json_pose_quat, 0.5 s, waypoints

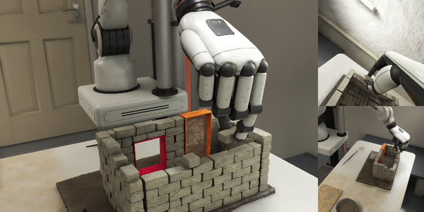R 73 713 150, 1 -1 -100, -3 100 -1, 4, tips 23 47 177, 25 82 179, 9 64 89, -15 61 79, -31 59 72. Camera 389 1142 362, -38 -87 -31, -91 41 -4
{"arm": {"position": [0.073, 0.713, 0.150], "rotation": [0.003, -0.016, 1.000, -0.003], "gripper": 0.004, "thumb": [0.023, 0.047, 0.177], "index": [0.025, 0.082, 0.179], "middle": [0.009, 0.064, 0.089], "ring": [-0.015, 0.061, 0.079], "little": [-0.031, 0.059, 0.072]}}

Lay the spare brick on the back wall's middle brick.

{"arm": {"position": [0.073, 0.714, 0.148], "rotation": [0.004, -0.017, 1.000, -0.002], "gripper": 0.000, "thumb": [0.028, 0.074, 0.167], "index": [0.027, 0.056, 0.168], "ring": [-0.014, 0.060, 0.080]}}
